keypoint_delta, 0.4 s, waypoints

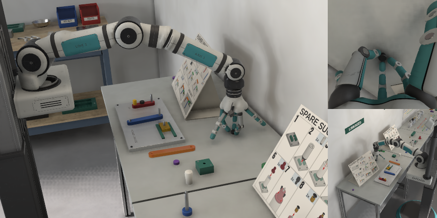R 223 785 1450, 0 100 0, -37 -1 93, 26, tips 0 -20 147, 113 -37 129, 13 17 147, -13 17 147, -113 -36 129. Base. Camera 803, -3 42 91, 100 7 0

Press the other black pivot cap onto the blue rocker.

R499504500492499520508500479t500507498i500500501m496495498r504494498l501500500
